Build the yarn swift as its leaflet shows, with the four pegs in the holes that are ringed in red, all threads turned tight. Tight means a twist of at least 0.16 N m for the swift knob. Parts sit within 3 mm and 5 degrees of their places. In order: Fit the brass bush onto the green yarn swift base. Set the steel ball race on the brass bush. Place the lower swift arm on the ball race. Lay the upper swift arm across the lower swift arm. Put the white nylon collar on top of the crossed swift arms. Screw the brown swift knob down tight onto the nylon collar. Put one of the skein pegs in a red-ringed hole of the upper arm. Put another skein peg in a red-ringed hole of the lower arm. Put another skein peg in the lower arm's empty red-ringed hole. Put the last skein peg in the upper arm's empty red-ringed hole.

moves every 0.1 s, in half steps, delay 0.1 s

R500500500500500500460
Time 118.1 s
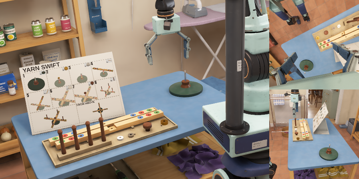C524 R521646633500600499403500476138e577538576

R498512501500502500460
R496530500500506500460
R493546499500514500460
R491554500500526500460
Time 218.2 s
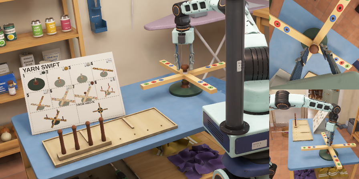C524 R546685717500600500596500470050e587598641

hold
hold
R500500500500502500460
R500500500500502500460
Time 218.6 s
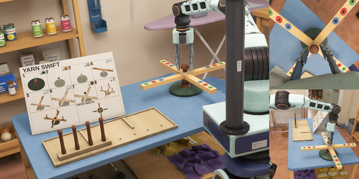C524 R546685717500600500598500481050e587598641

R500500500500500500460
R500500500500500500463
R500500500500508500500
R500500500500546500500
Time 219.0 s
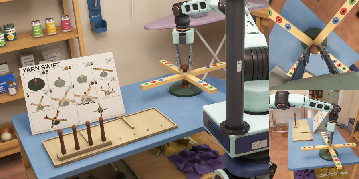C524 R546685717500600500598500480036e587598641

R500500500501588502500
R500500500501606502500e494488496
R500500500500610500500
R500500500501610502500
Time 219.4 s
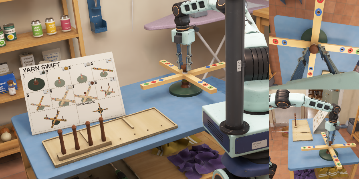C524 R546685717500600500567500425036e586596641

R502500499503612501500
R501500497502610499500e493490494
R501500497500610500500
R501500497501610502500
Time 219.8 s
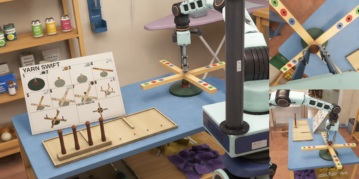C524 R546685718501600500490500401036e583595640

R501500497501612502500
R500500496500610500500
R500500496500612500500
R500500496500612500500
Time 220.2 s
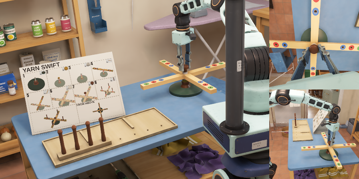C524 R546685718500600501419500441036e580593639

R500500496500610500500
R499500494498610501500
R497500495498608501500e488498497
R497500495500610500500
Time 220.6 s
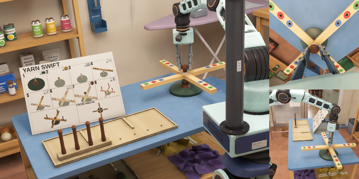C524 R546685718501600501400500510036e576591638

R497500495501612502500
R497500495501612502500
R496500495499612503500
R496500495501610502500
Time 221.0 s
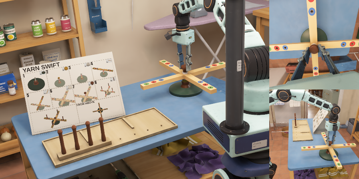C524 R546685718501600500449501586036e572590637

R496500495501610502500
R496500495501610502500
R494500496501610502500
R495500498503608501500e487494495
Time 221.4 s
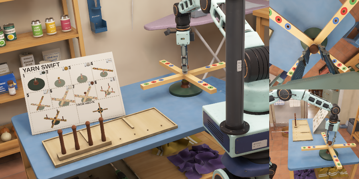C524 R546685718500600499530500596036e568590636

R495500498503602501500
R495498498502566499500
R495498498500524500500
hold
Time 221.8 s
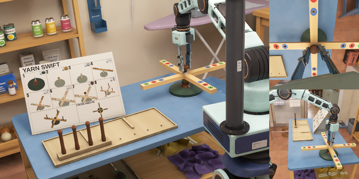C524 R546685717500600500578500562036e566589635

hold
R495498498500498500514
hold
R497500499
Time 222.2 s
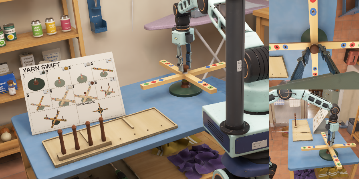C524 R546685717500600500578500562044e565589635

hold
R503502501500474500500
R500500500500430500500
R500500500500400500500
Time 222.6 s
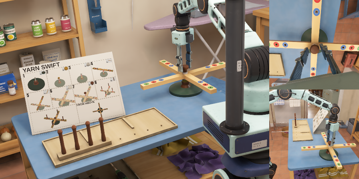C524 R546685717500600500568500573050e566589635

R500500500500392500500
R500500500499388498500
R502500499499390498500
R500500500500388500500
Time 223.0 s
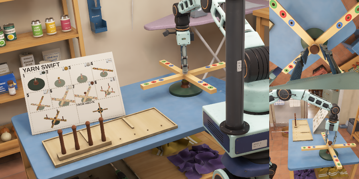C524 R546685717501600500493500600050e569590636

R501500502500390500500
R500500500499392498500e523506507
R500500500499390498500
R500500500500390500500
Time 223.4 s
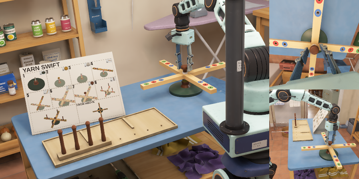C524 R546685717501600500429500570050e573590637

R500500500498390501500
R500500500499390498500
R503502501499390498500
R500500500499390498500
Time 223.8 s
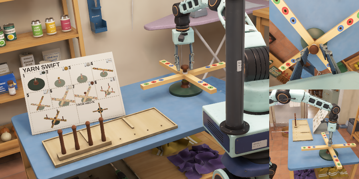C524 R546685717501600500401501484050e577591638

R500500500499392498500
R500500500500390500500
R502500499500388500500e523508507
R502500499499390498500
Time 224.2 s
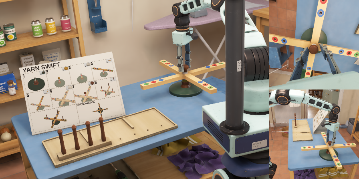C524 R546685717500600501446501416050e580592639

R500502500499392498500
R498502501499392498500
R500500500500390500500
R500500500500388500500
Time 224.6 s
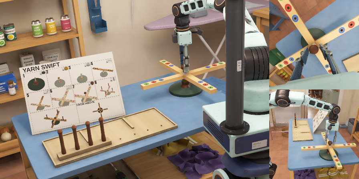C524 R546685717501600501525500403050e583595640

R500500500499388498500e516516506
R498500501499390498500
R500500500499390498500
R500500500500414500500
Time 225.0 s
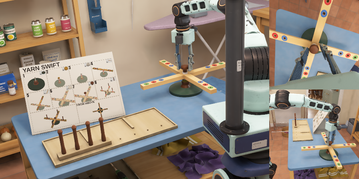C524 R546685717500600500588500453050e587597641

R500500500500458500500
hold
hold
R500500500500502500460
